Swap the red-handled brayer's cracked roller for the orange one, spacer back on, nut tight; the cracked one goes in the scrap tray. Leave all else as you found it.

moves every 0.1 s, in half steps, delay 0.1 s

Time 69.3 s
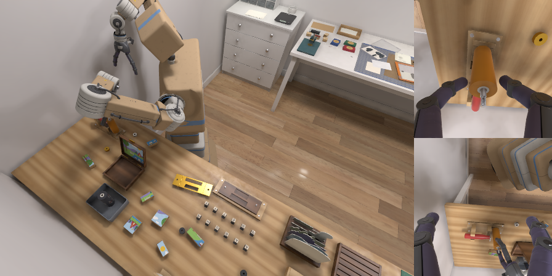C554 R391674492491598482588500453126t500426646i500574647e419603557 L376709426470595511466500406049t500534646i500468646e411618372

L502482500t500490500i500505500
L502464500498500496500t500490500
L502438500497500492500t500495500i500505500e525468507
L512432499495500487500t500498500i500505500
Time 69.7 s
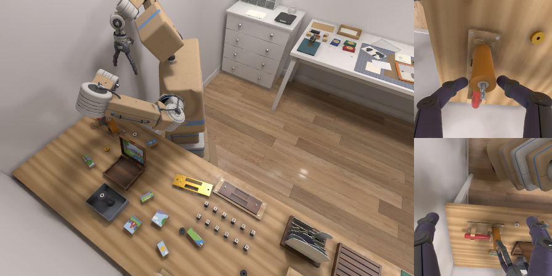C554 R391674492491598482588500453126t500426646i500574647e419603557 L376705426471595511466500406040t500527646i500470646e413617371

L539452494492500483500i500501500
L561490491492500479500t500494499i500506499
L574530490494500481500t500499500i500502500
L574558488494500485500t500496499i500507499
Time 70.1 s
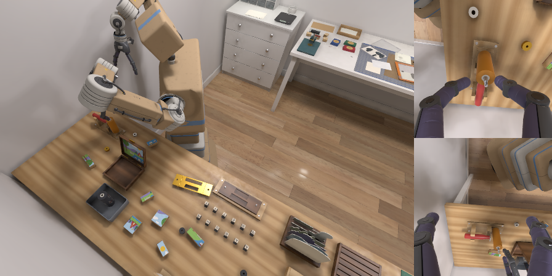C554 R391674492491598482588500453126t500426646i500574647e419603557 L386697424485599506466500406031t500523646i500475646e417612372

L574568488494500485500t500503501i500500501e475524503
L568570489496500485500e473526509
L553570492496500485500i500497501
L535562494497500488500t500501500
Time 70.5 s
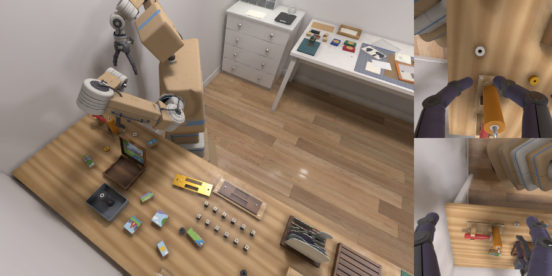C554 R391674492491598482588500453126t500426646i500574647e419603557 L399711422494600502466500406030t500524646i500477647e413616373

L518546498497500492500
L506526499
hold
L502500500
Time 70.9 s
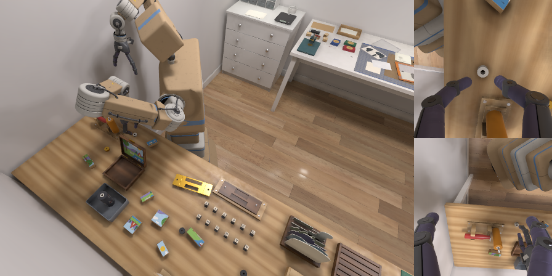C554 R390674492491598482588500453126t500426646i500574647e419603557 L404722421500600500466500406032t500525646i500476647e407622376

hold
hold
hold
L502506500
L502516500
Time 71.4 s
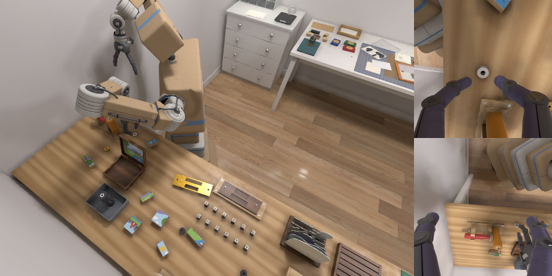C554 R391674492491598482588500453126t500426646i500574647e419603557 L404722422500600500466500406033t500525646i500476647e407622376

L500528500
L500536498
L502530498
L502520500t500495500i500506500
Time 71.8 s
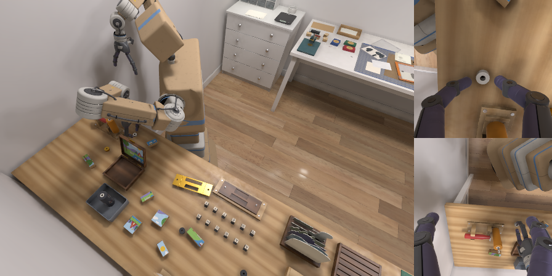C554 R391674492491598482588500453126t500426646i500574647e419603557 L404729421500600500466500406033t500525646i500476647e404627377

L502510500
Lt500495500
L502500498500500500500t500495500i500506500
Lt500495500
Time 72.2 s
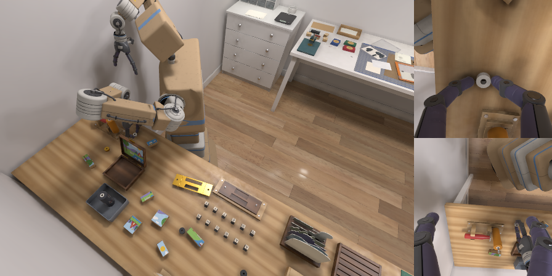C554 R391674492491598482588500453126t500426646i500574647e419603557 L404731422500600500466500406024t500520646i500479647e403629378

Li500506500
Lt500497499i500506498
Lt500494497i500512496
Lt500490495i500517493
